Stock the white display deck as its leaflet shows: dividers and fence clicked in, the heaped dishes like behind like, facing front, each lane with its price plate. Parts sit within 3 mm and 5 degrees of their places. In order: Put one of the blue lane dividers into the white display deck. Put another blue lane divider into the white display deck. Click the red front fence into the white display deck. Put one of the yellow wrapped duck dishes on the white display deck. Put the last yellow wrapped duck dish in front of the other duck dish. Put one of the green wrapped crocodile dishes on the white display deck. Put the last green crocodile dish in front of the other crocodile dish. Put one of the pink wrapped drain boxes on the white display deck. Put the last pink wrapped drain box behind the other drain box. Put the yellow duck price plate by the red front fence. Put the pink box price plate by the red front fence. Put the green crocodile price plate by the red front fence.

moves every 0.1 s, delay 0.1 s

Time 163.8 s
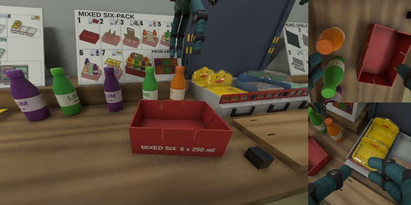C526 R575472320460582540572501569023t500480645i512519646m488520646e636460243 L517501324500599490516490402106t500563645i512439647m488439647e457455287 E491526

B496531499
B496529499
B496528500
B497526500
B497523500
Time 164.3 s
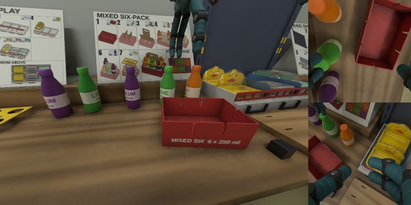C526 R575472320460582540572501569023t500480645i512519646m488520646e636460243 L517501324500599490516490402106t500563645i512439647m488439647e457455287 E491526

B497521500
B497519500
B498516500
B499513500
B499510500
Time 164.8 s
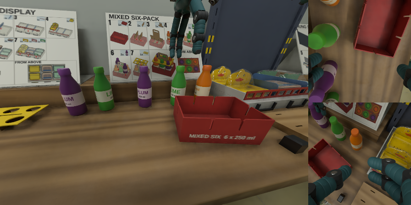C526 R575472320460582541572501569023t500480645i512519646m488520646e636460243 L517501324501599490516490402106t500563645i512439647m488439647e457455287 E491526

B499508500
B499505500
hold
hold
hold
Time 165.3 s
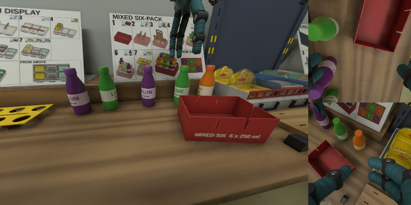C526 R575472320460582540572501569023t500480645i512519646m488520646e636460243 L517501324500599490516490402106t500563645i512439647m488439647e457455287 E491526

hold
hold
E501500
E515500
E542500
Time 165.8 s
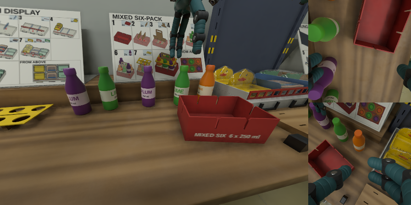C526 R577472319461582541573501568023t500480645i512519646m488520646e636460241 L518501324500599490515490402106t500563645i512439647m488439647e458455287 E492526

E576500
E604500
E616500
E608500
E583500
